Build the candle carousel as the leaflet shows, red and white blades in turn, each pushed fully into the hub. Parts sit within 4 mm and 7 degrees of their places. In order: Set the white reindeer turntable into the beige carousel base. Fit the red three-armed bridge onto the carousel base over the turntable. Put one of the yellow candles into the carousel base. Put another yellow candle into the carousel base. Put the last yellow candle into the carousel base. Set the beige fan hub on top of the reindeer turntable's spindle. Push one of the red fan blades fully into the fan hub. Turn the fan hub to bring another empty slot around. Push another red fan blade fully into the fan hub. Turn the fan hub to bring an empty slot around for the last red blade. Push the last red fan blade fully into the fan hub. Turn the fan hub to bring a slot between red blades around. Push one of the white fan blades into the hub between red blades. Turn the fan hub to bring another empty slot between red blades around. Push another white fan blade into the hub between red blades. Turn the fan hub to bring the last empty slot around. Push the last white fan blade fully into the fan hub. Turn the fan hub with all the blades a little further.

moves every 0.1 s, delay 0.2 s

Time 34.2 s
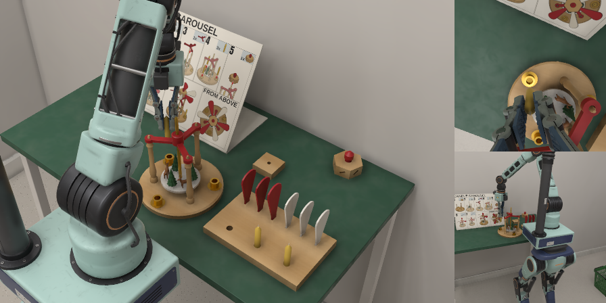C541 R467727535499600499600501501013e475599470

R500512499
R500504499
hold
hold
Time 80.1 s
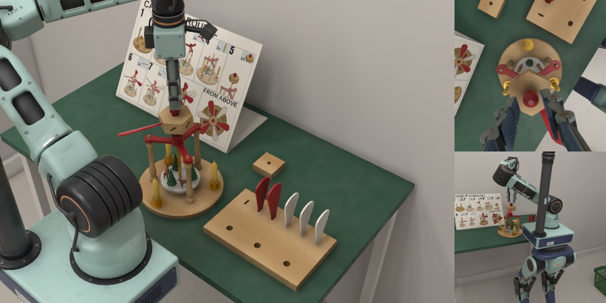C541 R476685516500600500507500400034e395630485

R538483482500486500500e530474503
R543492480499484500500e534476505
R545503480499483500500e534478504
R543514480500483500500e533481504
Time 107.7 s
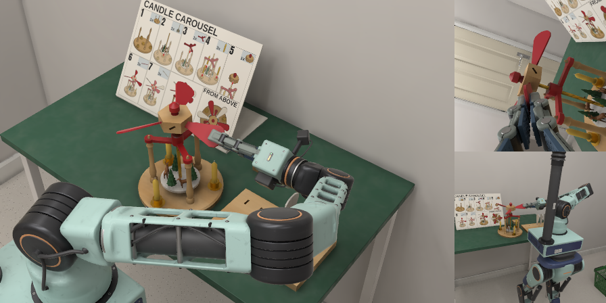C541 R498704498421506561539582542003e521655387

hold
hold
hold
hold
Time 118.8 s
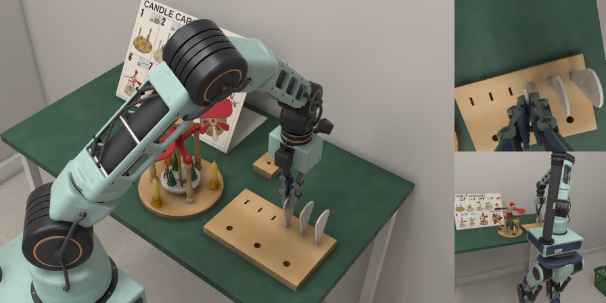C541 R538733480500600500577500437003e495607426

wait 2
R500491500
R500482500
R499479499503499502500
R498480499506498504500
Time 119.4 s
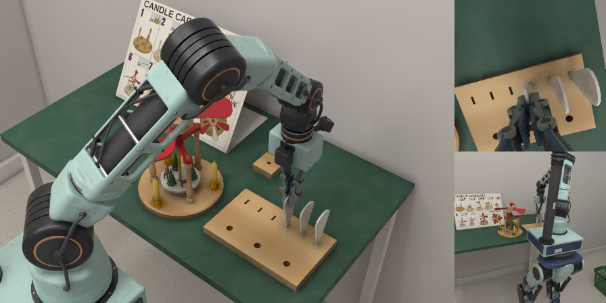C541 R537728481500600501578501437003e494606425

R497480498509496507500
R496478498512494509500
R496476497514494510500
R496475497515494511500e507506463
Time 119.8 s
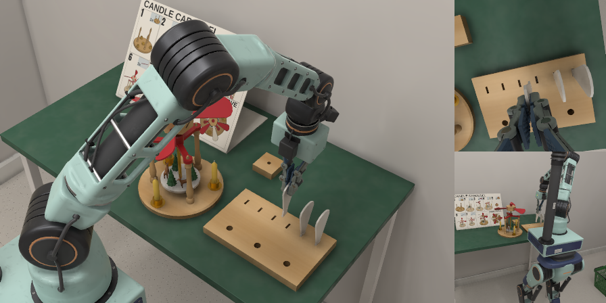C541 R536719480491599513580515442003e493604415

R496477496515494511500
R497481495515494511500
R499486495515494511500
R501491494515494511500
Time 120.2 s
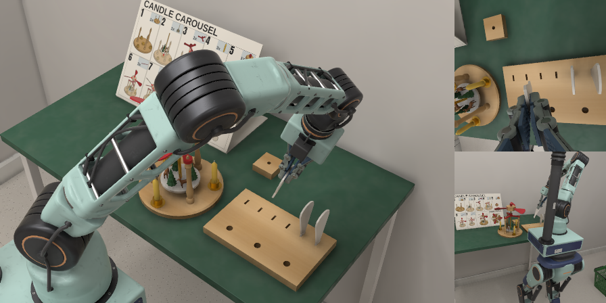C541 R534709478474591533581539456003e496607401

R502497494516494511500
R502501494515494510500
R501504495515494510500
R499505497515493511500
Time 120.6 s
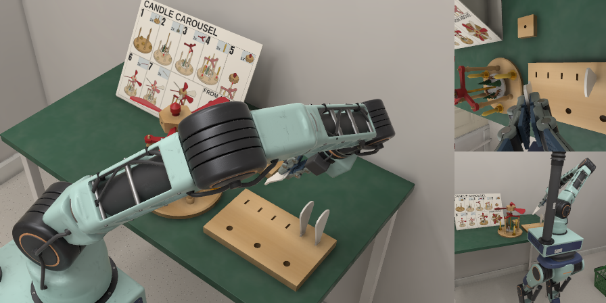C541 R535707476455574551575561477003e504618389

R496505499515493511500
R493504501515494510500
R487501504515494510500
R483498508514494510500e512535490
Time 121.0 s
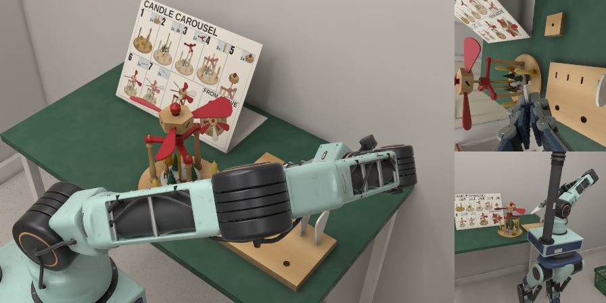C541 R533709475440552560566575500003e512635382

R479495512514494510500e510533492
R475493514515494510500e509530496
R471492516515494511500
R469492519514494510500
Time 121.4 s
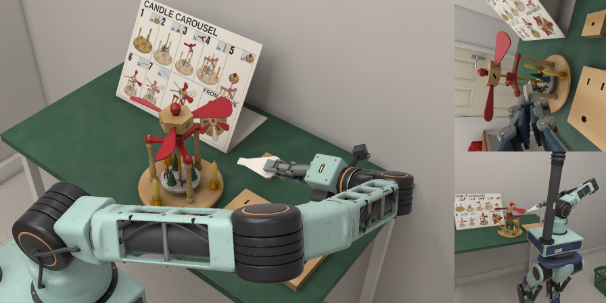C541 R524706480429531563554581521003e517649379

R467493521513495509500
R466495522510496507500
R472498519506498504500
R479500516
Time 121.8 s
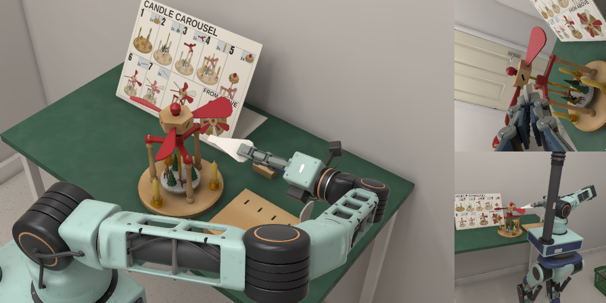C541 R510703489422510561541582540003e520660381

R489501509
R497500502500500500500
hold
hold
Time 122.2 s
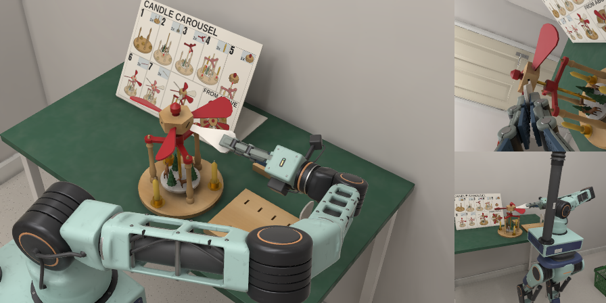C541 R504703494421507561540582542003e521661382

R499500502500500501500
R497500503
R496500504500500501500
R494500504
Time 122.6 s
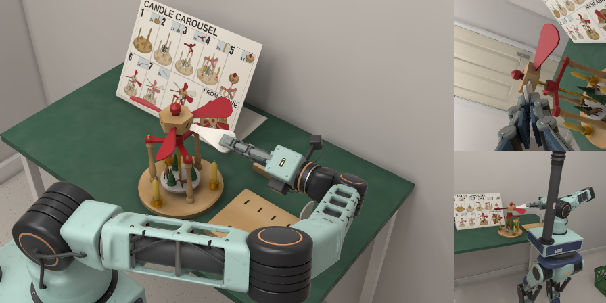C541 R504703494421506561539582542003e521661382

R493501505
R493501506
R493500506499500500500
R492500506
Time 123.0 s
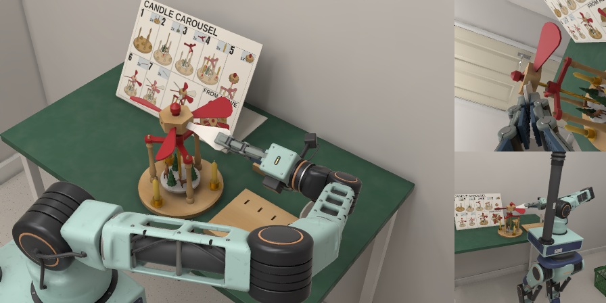C541 R501704496421506561538582542003e521661383

R494500505499500500500
R496500503
hold
hold
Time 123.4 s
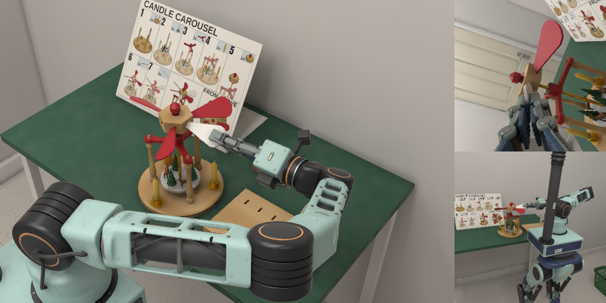C541 R498703498421506561538583541003e521661384

R500500500500500500530
hold
hold
hold
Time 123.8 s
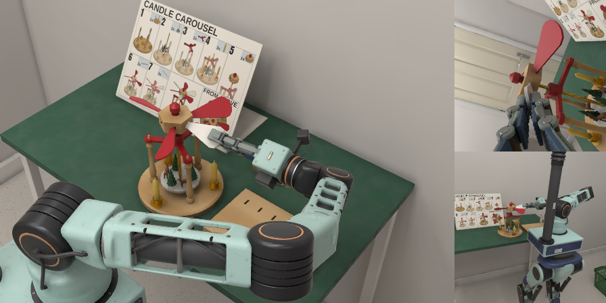C541 R498703498421506561538583541023e521661384

hold
hold
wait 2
R508500494500500500504
R516499488
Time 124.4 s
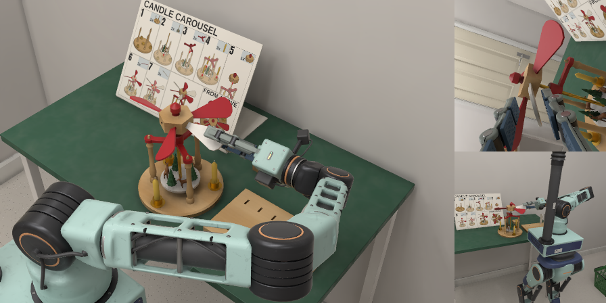C541 R498703498421506561538583541036e521661384

R519496485499500499500
R518493486499499497500
R518485486498497493500
R519477486496495489500e494471503
